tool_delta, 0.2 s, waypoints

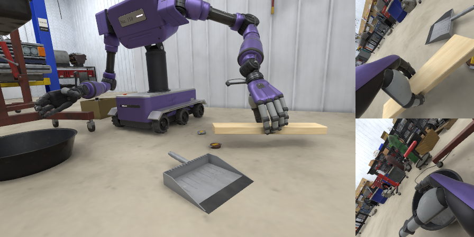R -675 71 1065, 56 11 -82, -83 18 -53, 168, tips 26 -19 216, 37 182 218, 7 183 219, -22 184 213, -49 181 180. L 428 260 938, 19 98 0, 4 0 100, 83, tips 27 -29 218, 37 -137 220, 8 -138 220, -21 -138 213, -48 -150 191. Camera 371, -1 20 98, 100 6 0

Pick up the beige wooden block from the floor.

R501500500500500500500t500500500m500500500 L447502512501497502485t499463492i499521497m499511498r500505499l500500500
